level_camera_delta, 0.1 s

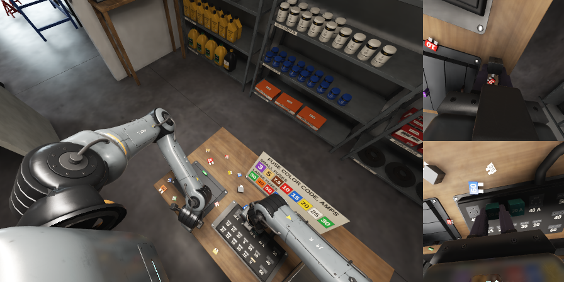R 161 824 59, 0 100 -1, 70 0 -72, 27. L -75 873 65, 0 100 0, -61 0 -79, 27. Base. Camera 893, 0 88 48, 100 0 0

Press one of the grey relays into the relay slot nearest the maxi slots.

R499500500500500500515 L501482500499500499490 B500500500
